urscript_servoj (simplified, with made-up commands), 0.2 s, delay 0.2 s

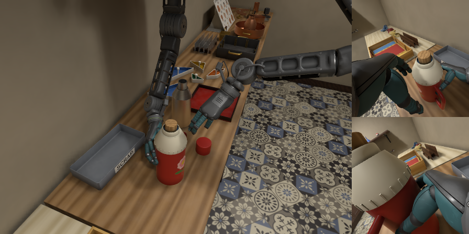R joints 2 -5 -23 42 124 -30 -71, 385 82 109, -2 88 -47, 100 3 0, 96, tips 15 -14 122, 21 103 125, 4 101 126, -12 97 122. L joints -6 58 -58 126 -19 -51 100, 295 160 260, 5 -31 -95, -99 -13 -1, 81, tips 15 1 125, 23 -95 125, 6 -95 125, -10 -40 66. Torso joints 721. Base. Camera 815 550 802, -55 -55 -63, -72 70 3
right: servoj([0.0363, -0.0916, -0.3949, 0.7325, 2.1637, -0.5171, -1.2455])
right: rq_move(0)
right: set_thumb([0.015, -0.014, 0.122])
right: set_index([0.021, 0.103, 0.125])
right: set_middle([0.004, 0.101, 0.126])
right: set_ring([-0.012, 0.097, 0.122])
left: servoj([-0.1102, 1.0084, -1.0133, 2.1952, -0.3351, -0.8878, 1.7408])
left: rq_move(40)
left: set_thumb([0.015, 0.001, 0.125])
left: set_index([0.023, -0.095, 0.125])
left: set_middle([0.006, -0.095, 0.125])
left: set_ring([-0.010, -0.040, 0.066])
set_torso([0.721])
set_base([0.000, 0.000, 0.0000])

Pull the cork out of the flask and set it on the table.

right: servoj([0.0361, -0.0950, -0.3907, 0.7286, 2.1655, -0.5200, -1.2539])
right: rq_move(25)
right: set_thumb([0.012, 0.033, 0.123])
right: set_index([0.021, 0.073, 0.129])
right: set_middle([0.004, 0.078, 0.126])
right: set_ring([-0.012, 0.089, 0.123])
left: servoj([0.1275, 0.5568, -1.0099, 2.1239, -0.2587, -1.6344, 1.5445])
left: set_thumb([0.014, 0.001, 0.124])
left: set_middle([0.006, -0.096, 0.125])
left: set_ring([-0.010, -0.041, 0.066])
set_base([0.000, 0.000, -0.0006])
